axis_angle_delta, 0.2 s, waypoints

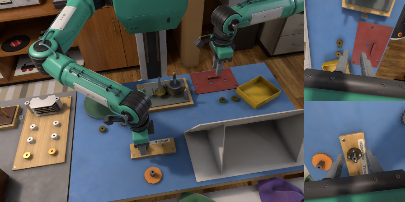R 697 -110 45, 0 -1 -100, -100 -2 0, 53. L 468 207 137, 0 0 -100, -100 -2 0, 28. Base. Camera 1145 -76 784, -65 2 -76, 12 99 -7

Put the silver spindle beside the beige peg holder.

right position: -0.2 0.1 3.4; rotation: -0.51 0.86 0.01 0.1; gripper: 3.2
left position: 0.0 0.0 0.0
base: 0.0 0.0 0.0
